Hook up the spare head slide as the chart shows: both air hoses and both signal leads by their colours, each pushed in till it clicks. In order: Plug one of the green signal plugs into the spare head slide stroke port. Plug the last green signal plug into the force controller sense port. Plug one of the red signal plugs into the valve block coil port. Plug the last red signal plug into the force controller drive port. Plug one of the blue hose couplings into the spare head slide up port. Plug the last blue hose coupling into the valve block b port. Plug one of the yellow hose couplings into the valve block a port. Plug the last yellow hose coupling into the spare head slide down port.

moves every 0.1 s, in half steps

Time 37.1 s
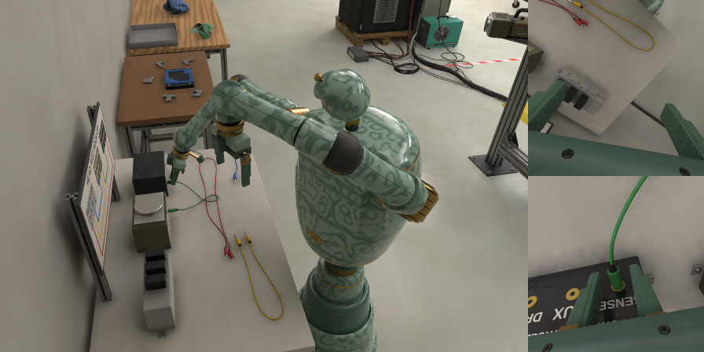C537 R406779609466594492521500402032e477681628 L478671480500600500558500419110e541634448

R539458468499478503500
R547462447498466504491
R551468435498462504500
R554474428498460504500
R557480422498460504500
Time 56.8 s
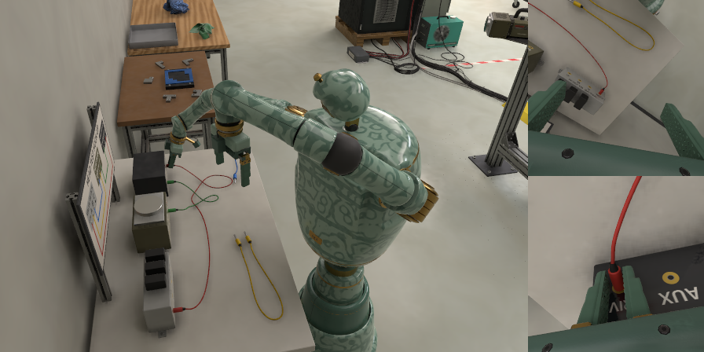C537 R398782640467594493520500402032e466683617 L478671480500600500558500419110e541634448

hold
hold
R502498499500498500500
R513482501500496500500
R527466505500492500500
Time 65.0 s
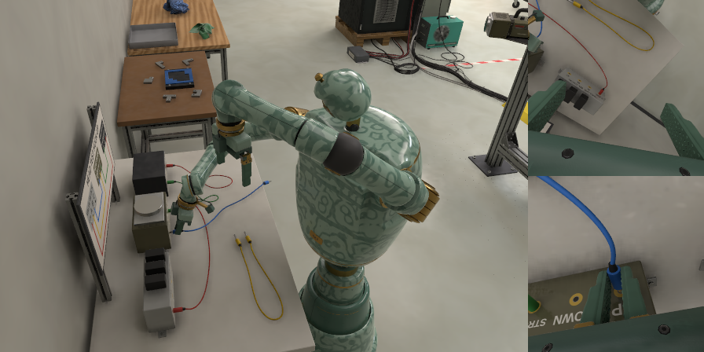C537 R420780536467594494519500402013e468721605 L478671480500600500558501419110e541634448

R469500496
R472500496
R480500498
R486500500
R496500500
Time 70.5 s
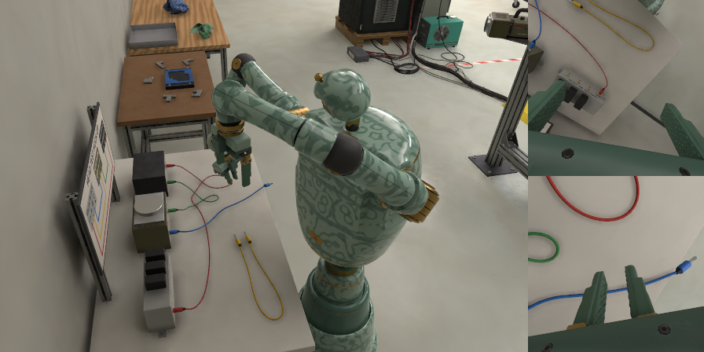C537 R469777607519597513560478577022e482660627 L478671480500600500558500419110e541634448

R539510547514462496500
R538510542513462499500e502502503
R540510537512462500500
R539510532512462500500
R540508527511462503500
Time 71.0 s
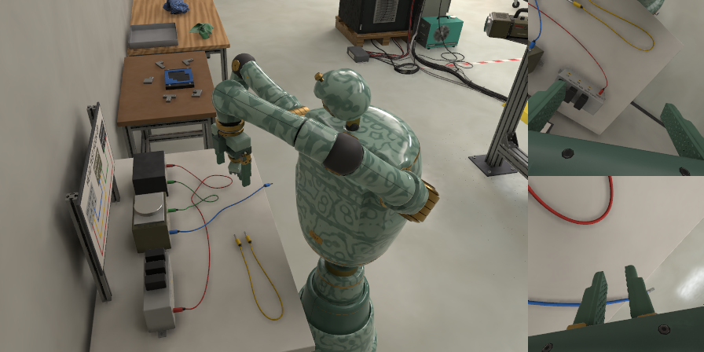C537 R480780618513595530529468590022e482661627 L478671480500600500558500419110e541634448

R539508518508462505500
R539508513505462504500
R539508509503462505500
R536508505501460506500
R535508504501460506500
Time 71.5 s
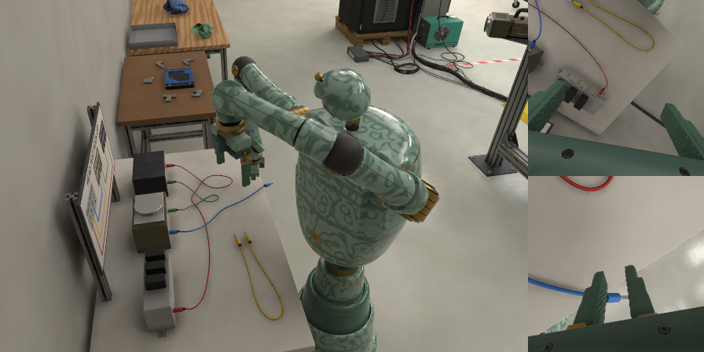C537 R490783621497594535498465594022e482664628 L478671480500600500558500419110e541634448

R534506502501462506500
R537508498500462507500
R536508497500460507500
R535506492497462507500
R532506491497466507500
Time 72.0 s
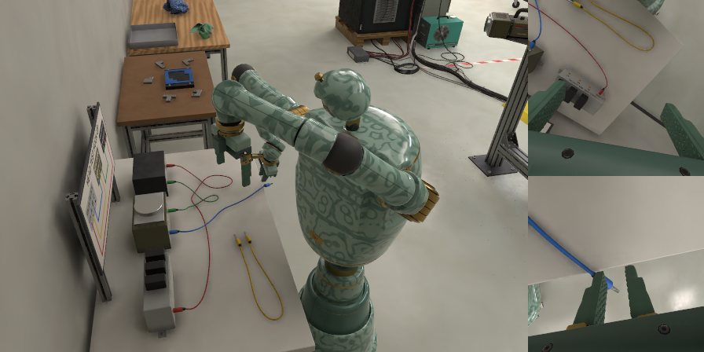C537 R500785621479593530467464587022e481673630 L478671480500600500558500419110e541634448

R521504492498478504500
hold
hold
hold
hold
R508510502509490504500
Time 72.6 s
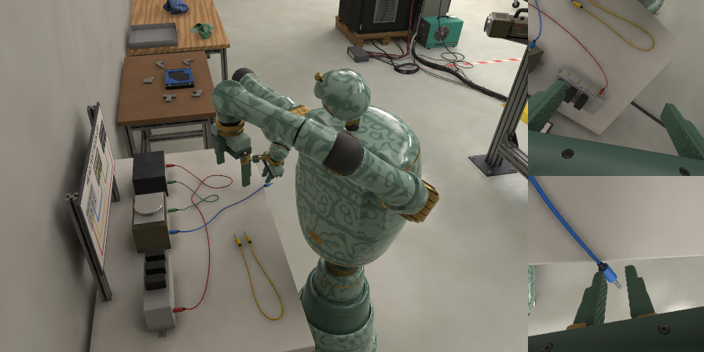C537 R502785619474593527460464584022e481676630 L478671480500600500558500419110e541634448

R517522501516478507500
R521530499517474508500
R516532499515476509500
R503530501510486505500
R489524502
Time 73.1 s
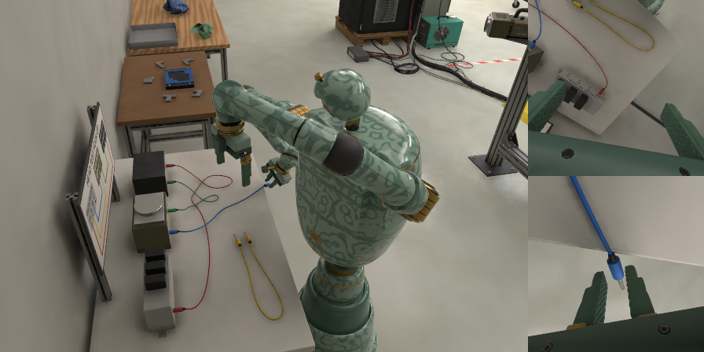C537 R505793620463587533448451570022e482694631 L478671480500600500558500419110e541634448

R488514500
R494506499500500500500
hold
R500500500
R500500500500500500477
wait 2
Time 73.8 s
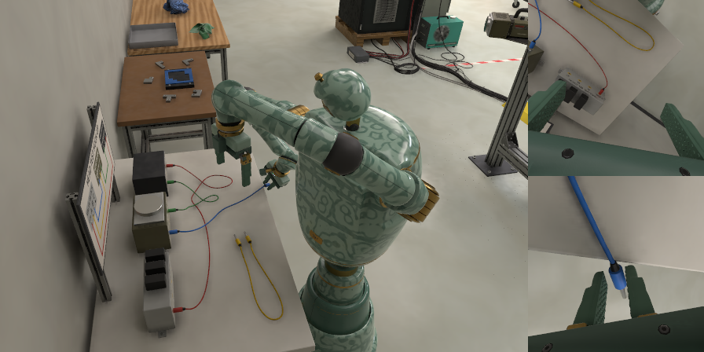C537 R504795620463587533448451570022e482695631 L478671480500600500558500419110e541634448

hold
hold
hold
hold
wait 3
R497476502496508498500
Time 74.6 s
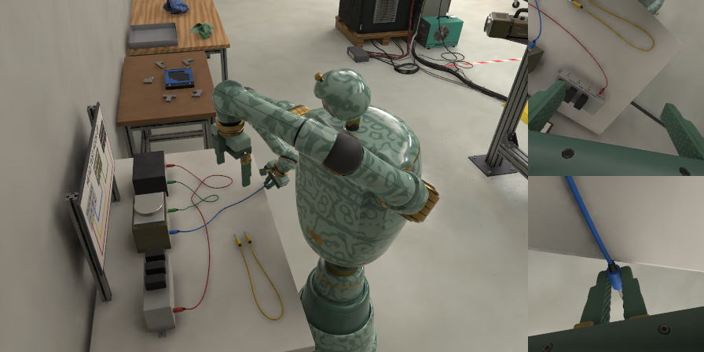C537 R504794620463587533448451570013e482695631 L478671480500600500558500419110e541634448

R493454500492518491500
R487450499488524484500
R482458497486526481500
R476466496486530481500e511398491
R475472494489530483500e512416490
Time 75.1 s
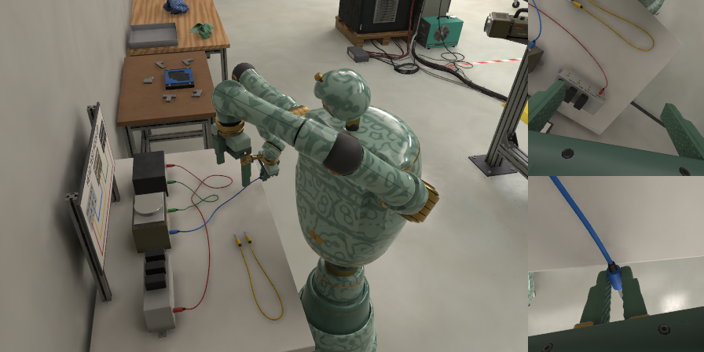C537 R499783619484594530461467586013e482671630 L478671480500600500558500419110e541634448

R484484493494518490500e511454495
R493494497498506497500e503486498
hold
R501500502
R499498498500502500500
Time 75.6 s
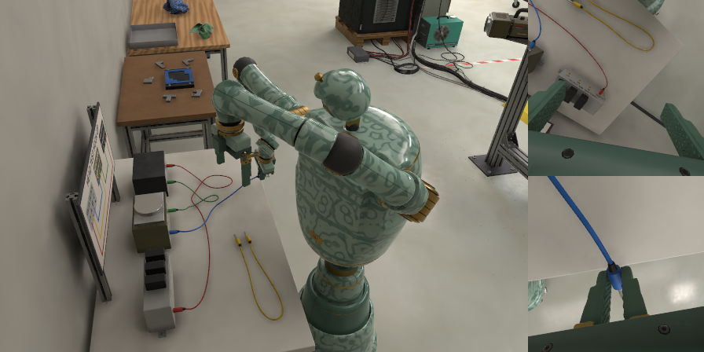C537 R497782619489595529464469588013e483665629 L478671480500600500558500419110e541634448

R490494492499516498500
R481490481499532498500
R477490472498538497500
R479492466498538497500
R479494463501538497500
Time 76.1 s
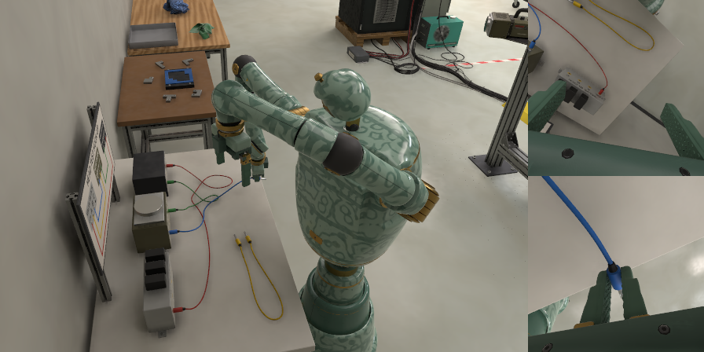C537 R492780612500596529491471595013e483662628 L478671480500600500558500419110e541634448

R480494461499538498500
R481494458498538497500
R480494456495540496500
R480492453493540497500
R480490453492538498500
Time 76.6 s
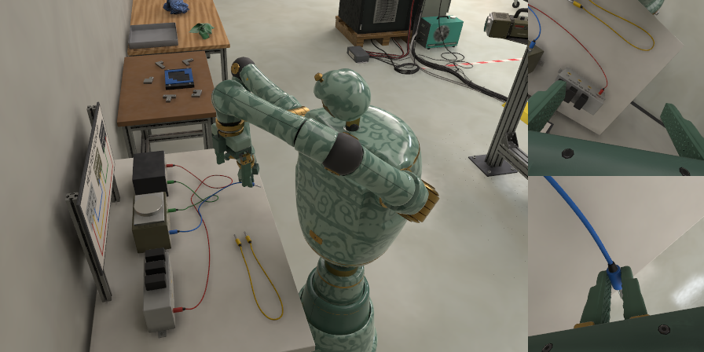C537 R486778601513596524525473593013e481664628 L478671480500600500558500419110e541634448

R484488451487536499500
R484488449485536498500e508502505
R484488444484534501500
R485490443482534502500
R486490440482534504500
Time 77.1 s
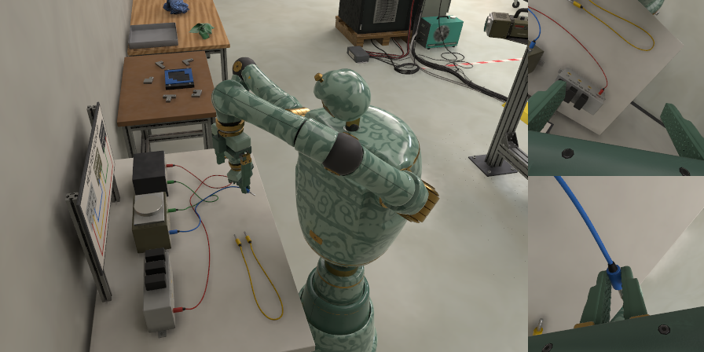C537 R482775587518598505554486583013e483665629 L478671480500600500558500419110e541634448

R485490439482534504500
R484490437483534506500
R484490437484536505500
R482492433486536504500
R480496430488536503500
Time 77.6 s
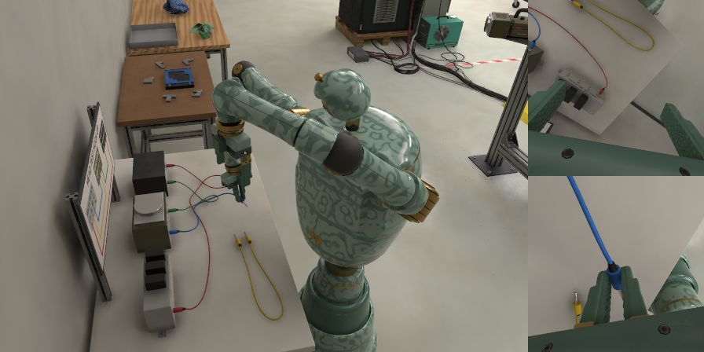C537 R477773569513598486578498562013e482669629 L478671480500600500558500419110e541634448

R478498427490538504500
R475498426492538503500
R470498422493538500500
R466500420494538499500
R464500416496538500500
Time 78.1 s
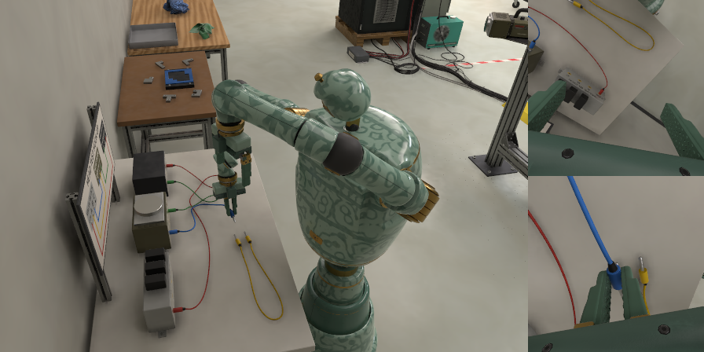C537 R469773548506597477595501531013e476686627 L478671480500600500558500419110e541634448

R465500414494540501500
R462500413495540503500
R463498415495538503500
R466498415494538501500e472570440
R470500418494540501500
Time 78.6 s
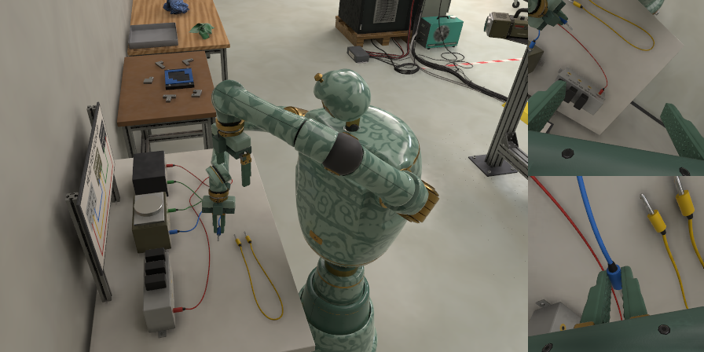C537 R459773525496596472600503495013e469709614 L478671480500600500558500419110e541634448

R473500423497540502500
R479500428497538502500
R482498433495538503500
R489500438495538503500
R494502442496538500500
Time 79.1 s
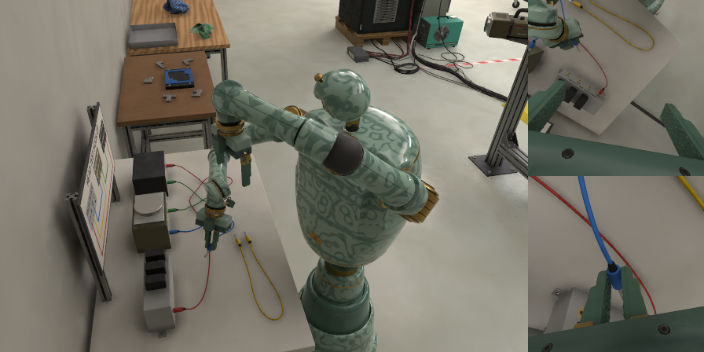C537 R454773507485595473592503460013e464722597 L478671480500600500558500419110e541634448

R495502444496538500500
R499502446496540500500
R503502448495540503500
R501504452495538503500
R499506453496538500500
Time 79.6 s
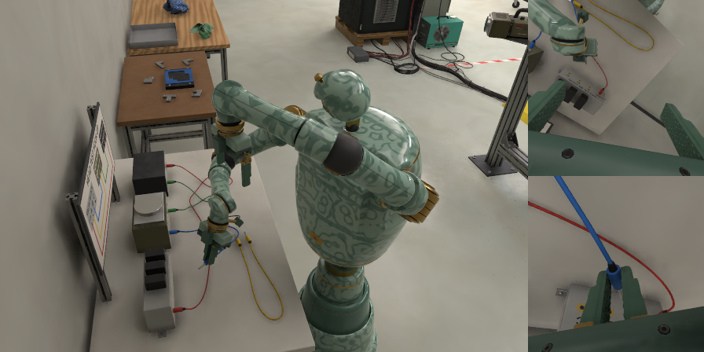C537 R453774493475594476571501430013e463730580 L478671480500600500558500419110e541634448

R498506456496538500500
R494506461497538502500
R488508463497538502500
R483510466498538501500
R473512468500538500500
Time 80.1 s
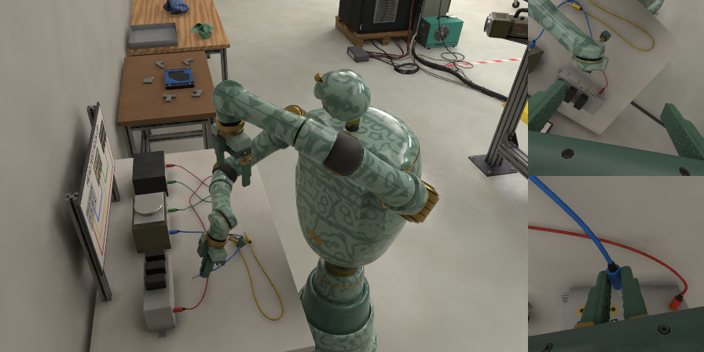C537 R450777483468593485542500409013e464734565 L478671480500600500558500419110e541634448

R463514471500538500500
R460516473498534501500
R464514480499528503500
R479508489499516503500
hold
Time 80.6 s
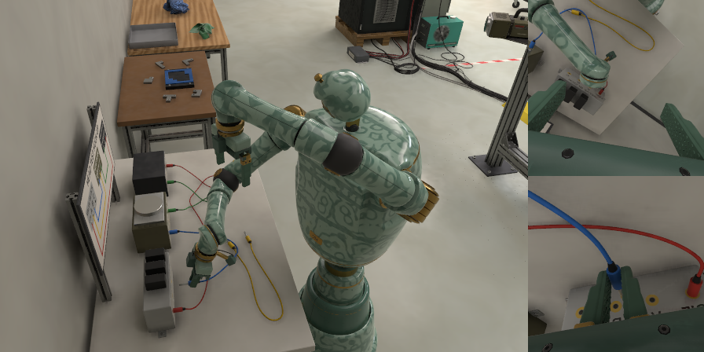C537 R442780477464593493519500402013e466735554 L478671480500600500558500419110e541634448

hold
hold
hold
hold
R486500511499502498500
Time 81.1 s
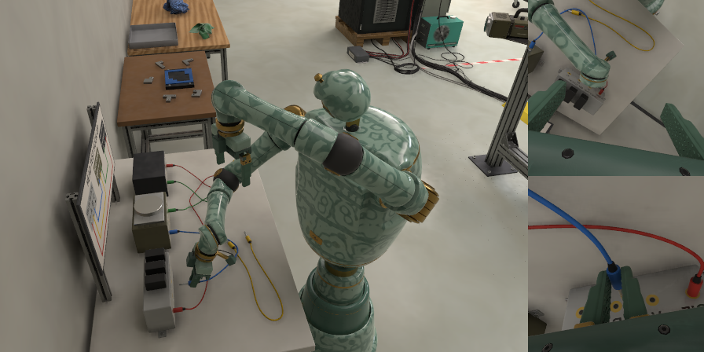C537 R442780478464593493519500402013e466735554 L478671480500600500558501419110e541634448

R472500520
R474500514
R482498504500502500500
R485498498
R483498496
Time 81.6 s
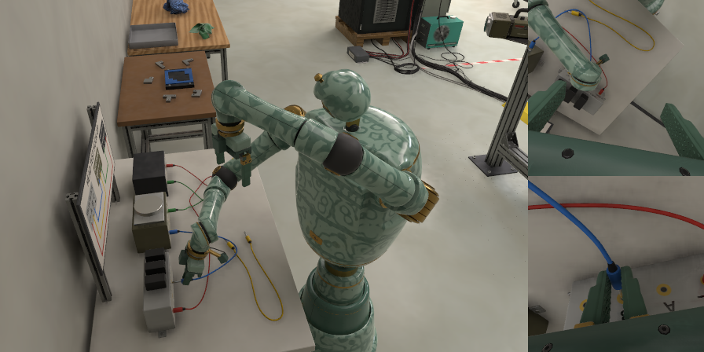C537 R435780480465593493518500402013e465733556 L478671480500600500558501419110e541634448

R478498495
R471500495
R471500495
R468500494
R469500496
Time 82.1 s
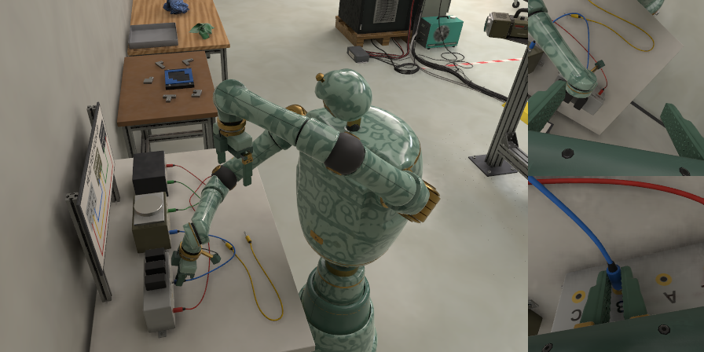C537 R430780479466594494518500402013e464732553 L479671480499600500558501419110e541634448

R469500496
R476500496
R485500498
R493500500
R503500501
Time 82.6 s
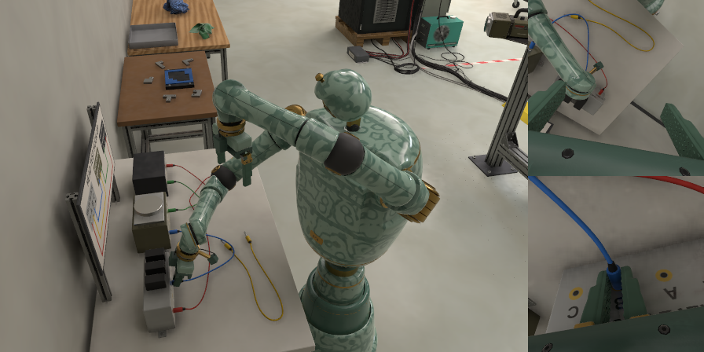C537 R428780478466594493518500402013e464731553 L478671480500600500558501419110e541634448

R504500502
hold
hold
hold
R503498501502500499518
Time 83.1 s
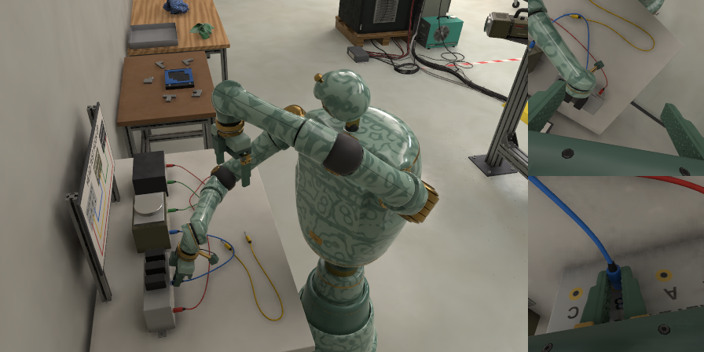C537 R428780478465593493518499402016e464732553 L478671480500600500558500419110e541634448

hold
R503498501
hold
R503496501
R513480501
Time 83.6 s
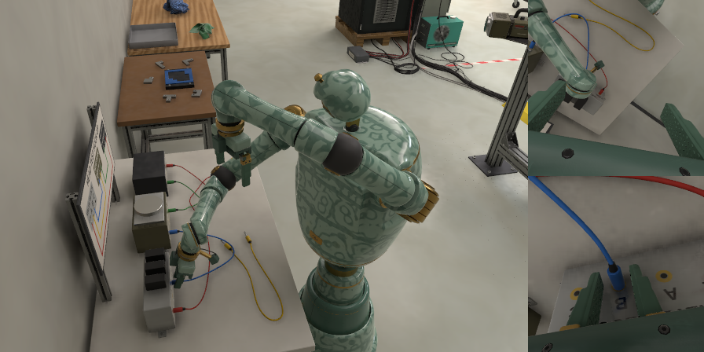C537 R429780479465594494518500402031e464731553 L478671480500600500558500419110e541634448

R527462505
R543448508
R554440511500500500500
R554440511
R551446510
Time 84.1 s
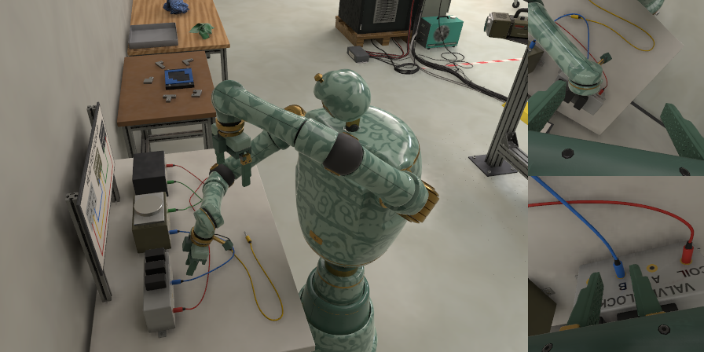C537 R441765481465593493518499402031e463731556 L478671480500600500558501419110e541634448

R546458509
R539472506
R524486504
hold
hold
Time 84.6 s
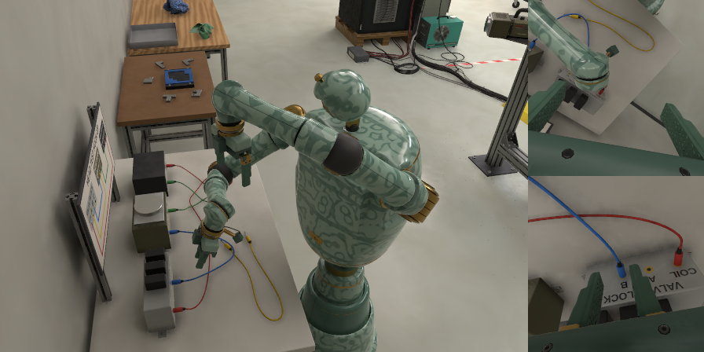C537 R448760482465593493518500402031e461729556 L478671480500600500558500419110e541634448

hold
B500499499
B501495491
B501486478
B502476462
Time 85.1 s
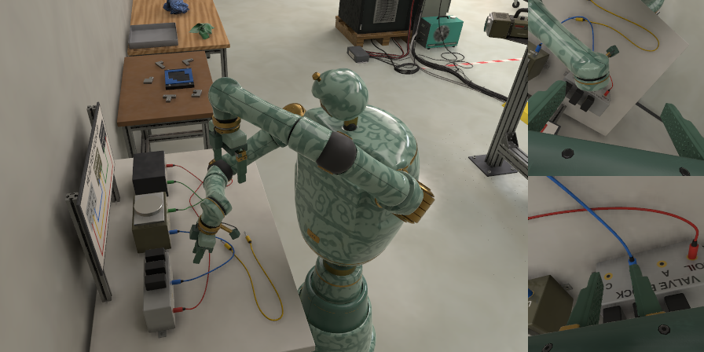C537 R444760490465593495514500401031e460729561 L474671486499600501555501416110e537634451

R495500508497500499500 B502468448
R497500507 B502461438
B502457432
B502456429
B502457431
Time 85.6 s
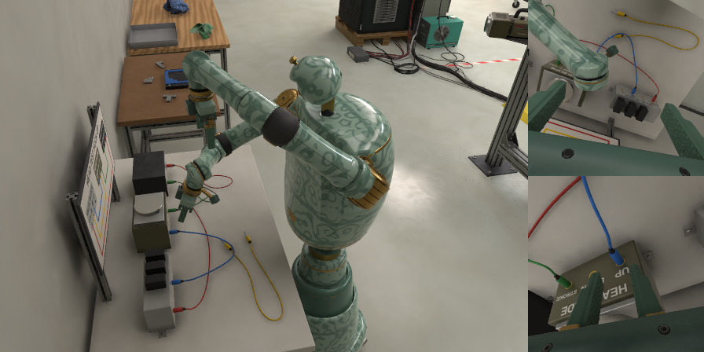C537 R426760540465594503490499401031e460729602 L455671529500600500533500406110e509634477

B502460437
B502466446
B502474459
B501484475
hold
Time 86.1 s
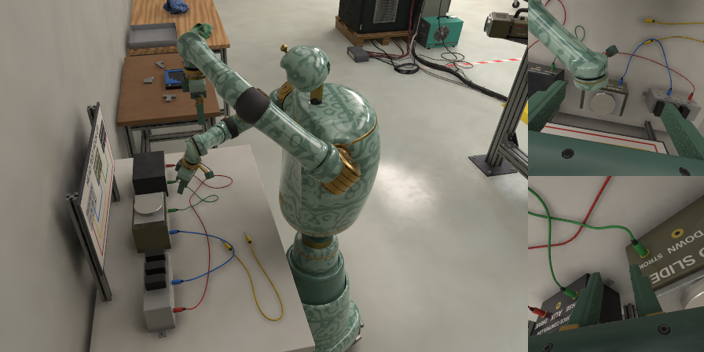C537 R422761573466594508475499403031e466729633 L448671559500600500518500402110e492634502

hold
hold
hold
hold
hold
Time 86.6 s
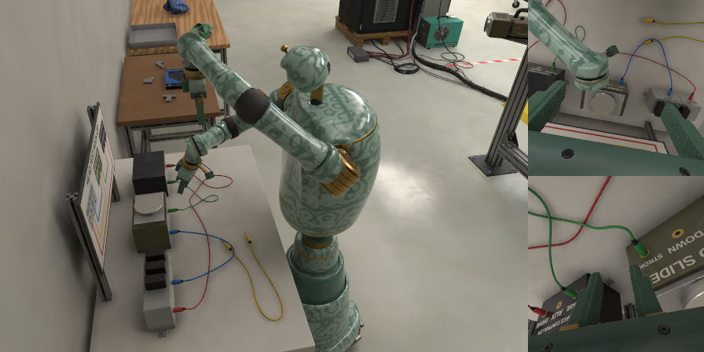C537 R422760573466594508475499403031e466729633 L448671558500600500518500402110e492634502

hold
hold
hold
hold
L511512484499514503460
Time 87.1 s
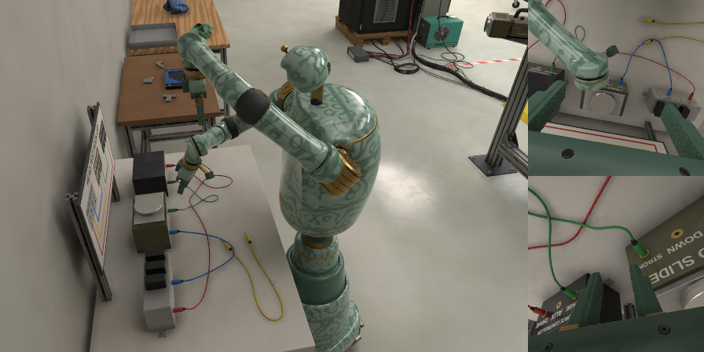C537 R422760572466594508475499403031e466729633 L449671557500600500517500402110e492634502

L524528466498526508460
L531550455499530510460
L531568455501530509460
L530582458500528507462
L529588460500526507500
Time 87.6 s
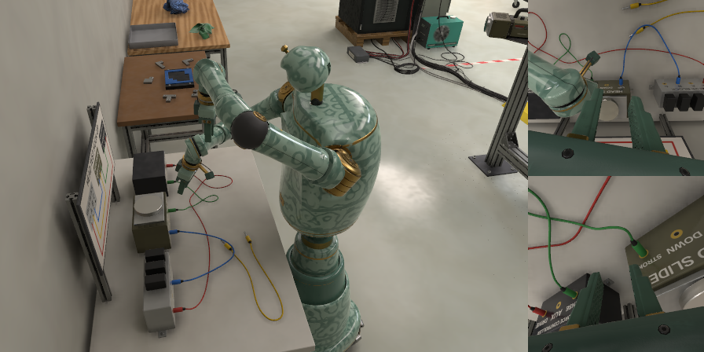C537 R422760572466594508475499403031e466729633 L456688546491600501491500400030e490639481

L528590461501524506500
L528590461501522506500
L527592464500520504500
L527592464500520504500
L525592465500520504500
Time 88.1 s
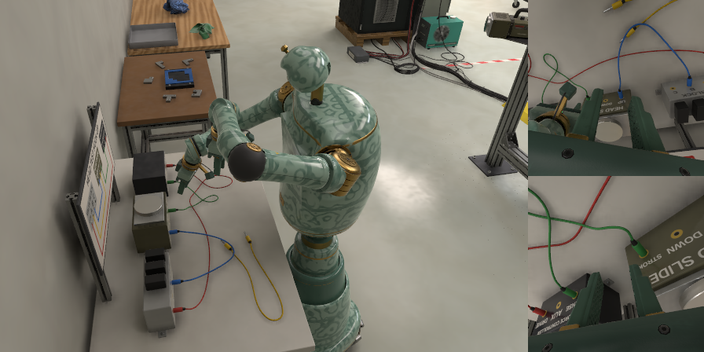C537 R422760572466594508475499403031e466729633 L462713536485599505471500404030e488652465

L525592465503518505500
L525590465503518505500
L525590465503518505500
L525592465501518506500
L525592465500518504500
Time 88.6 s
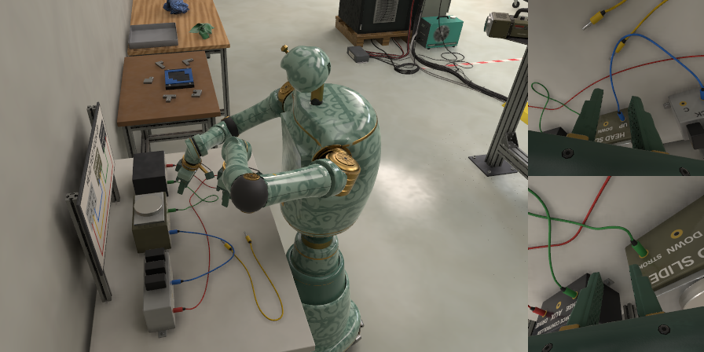C537 R422760572466594508475499403031e466729633 L469738526482598509455500411030e490666453

L525590465502520503500
L525590465503520505500
L527590464504520507500
L529588463504522507500e533566455
L528586461506522506500e541560456
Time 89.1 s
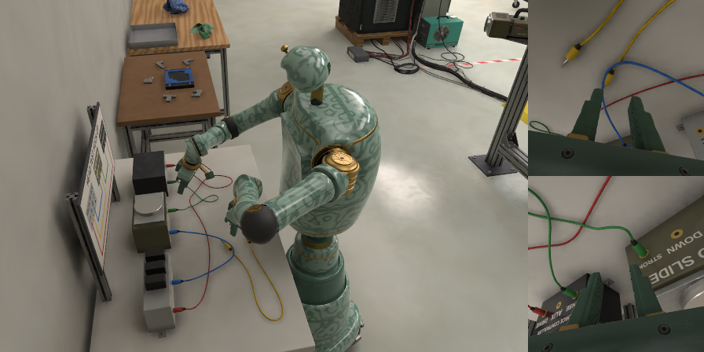C537 R422760572466594508475499403031e466729633 L475763517479596516438500421030e495681442

L527584460506524506500e544550461
L528574461506524506500e547540461
L528560461506524506500e549530465
L524544466506524506500e546520469
L520530471503522505500
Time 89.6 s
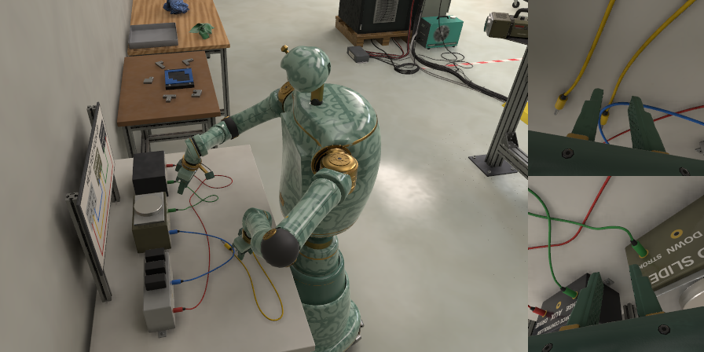C537 R422760572465594508475499403031e466729633 L482780507479594526422500437030e508691432

L513514483502512503500
hold
L502500499
hold
L498502501
L491514508500506500500
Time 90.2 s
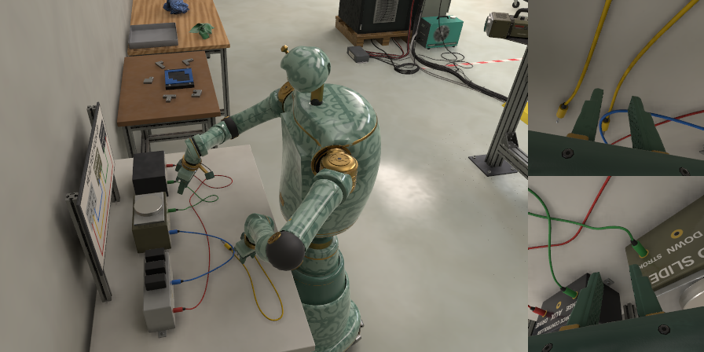C537 R422760572465594508475499403031e466729633 L482781505479594527420500440030e511692430

L483528515500512500500
L483536518499512498500
L485538517500510500500
L489532512500508500500
L493524507
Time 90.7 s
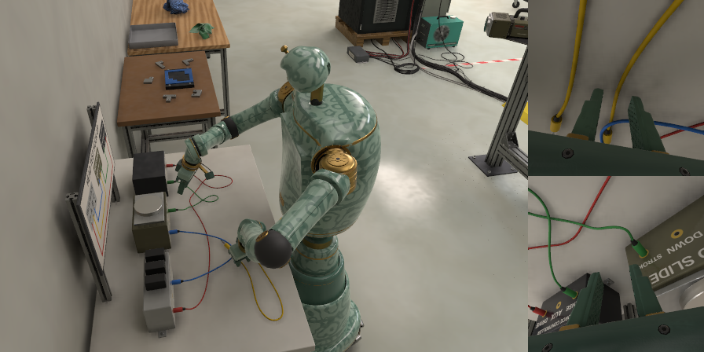C537 R422760572466594508475499403031e466729633 L478790509482594529415500448030e503696436

L498512504500502500500
hold
L501504502500500500500
hold
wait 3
L500498500
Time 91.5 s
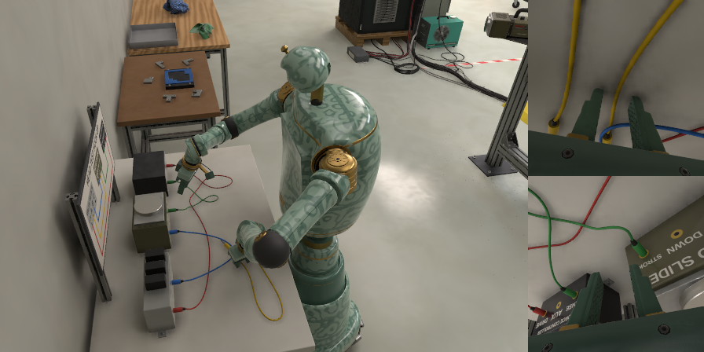C537 R422760572466594508475499403031e466729633 L478792509483594529414500448030e503697437

L500498500500500500470
hold
hold
hold
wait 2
L510496486
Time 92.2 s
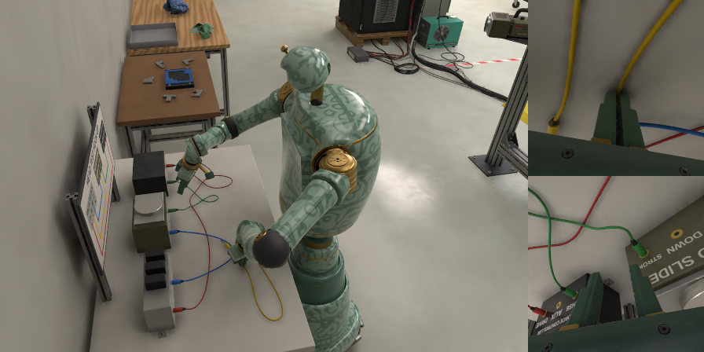C537 R422760572466594508475499403031e466729633 L478791509483594529414500448003e502697437

L520494471
L528492459
L534494448
L534498445
L534500448
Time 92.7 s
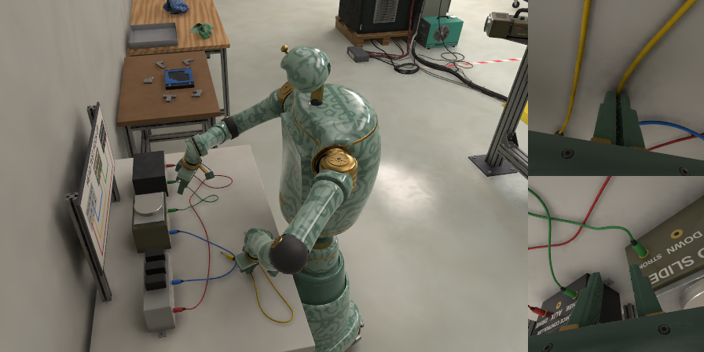C537 R422760572466594508475499403031e466729633 L485790498482594529414500448003e514693428

L527502457
L522504467502500499527
L512502481
hold
hold
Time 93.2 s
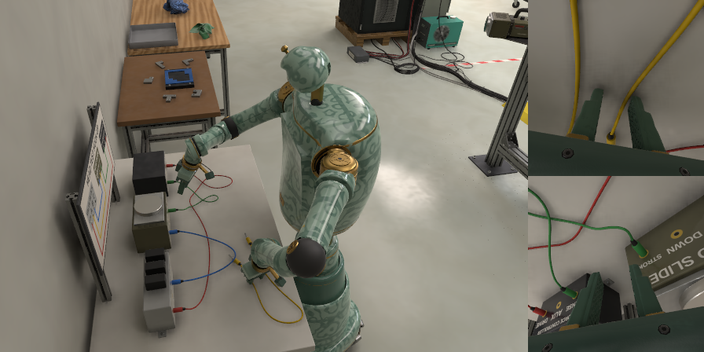C537 R422760572466594508475499403031e466729633 L490791490483594530414501448030e522691424

hold
hold
L489492516498494501500
L474486533498488501495
L460490549498484501500
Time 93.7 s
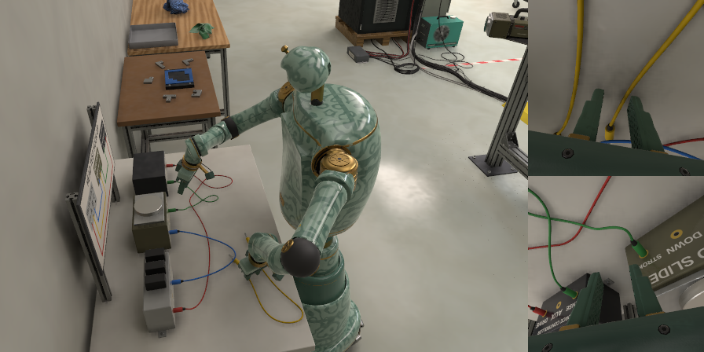C537 R422760572465593508475499403031e466729633 L486789495481594528418500443025e519693426

L453500558500482500500
L455506556500484500500
L462510548500486500500
L471508537500490500500
L479506527500494500500
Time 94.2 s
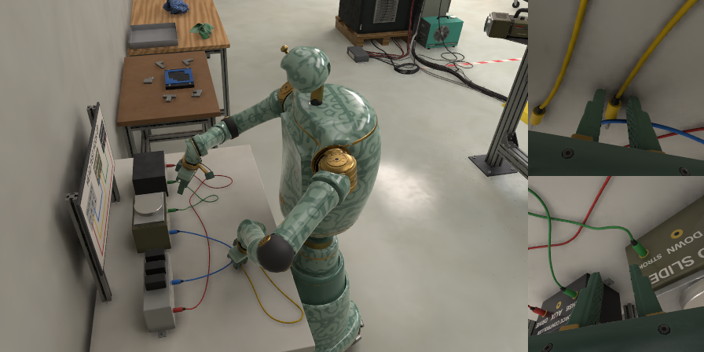C537 R422760572465594508475499403031e466729633 L476791508478594525425500433025e505699435

L487502513
L496500505
hold
L502500499501500502475
hold
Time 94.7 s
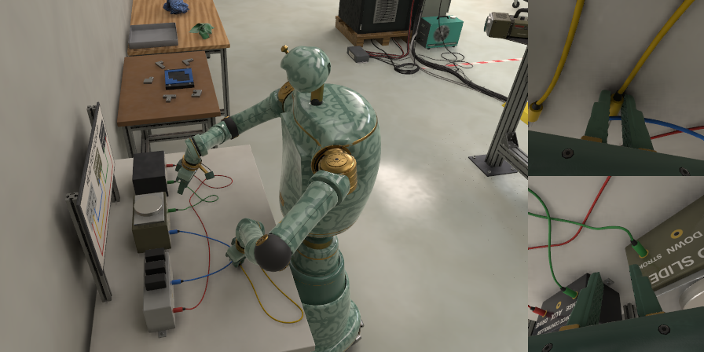C537 R422760572465594508475499403031e466729633 L474791509477594525426500433014e503700436

hold
hold
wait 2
L515494486
L529490468500496500500
L531484452500484500500
